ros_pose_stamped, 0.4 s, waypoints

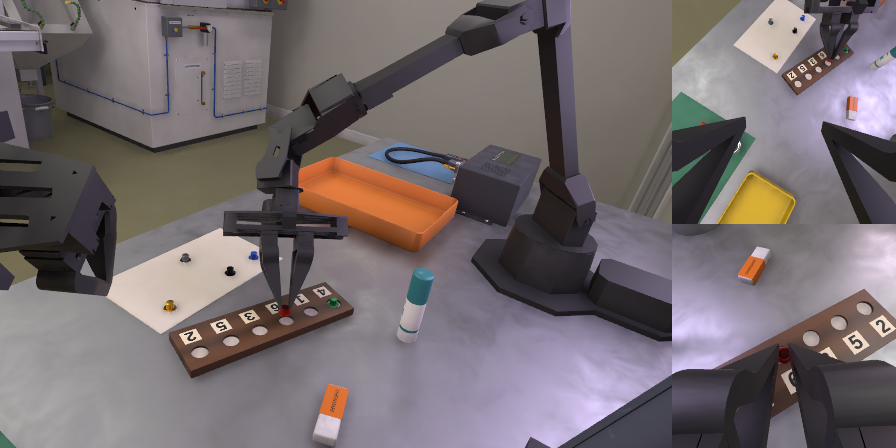R 302 -98 35, -43 46 -78, 73 68 0, 8. L 318 146 179, 15 -50 -85, -87 -47 12, 66. Camera 59 259 369, 42 -78 -46, -84 -53 14
right_pose: {position: {x: 0.3016, y: -0.0978, z: 0.0352}, orientation: {x: -0.374, y: -0.865, z: -0.135, w: 0.307}}
right_gripper: {position: 0.0081}
left_pose: {position: {x: 0.3183, y: 0.1458, z: 0.1790}, orientation: {x: 0.835, y: -0.478, z: 0.198, w: 0.186}}
left_gripper: {position: 0.0660}

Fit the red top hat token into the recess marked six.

right_pose: {position: {x: 0.3003, y: -0.0976, z: 0.0325}, orientation: {x: -0.374, y: -0.865, z: -0.135, w: 0.307}}
right_gripper: {position: 0.0039}
left_pose: {position: {x: 0.3184, y: 0.1460, z: 0.1790}, orientation: {x: 0.835, y: -0.478, z: 0.198, w: 0.185}}
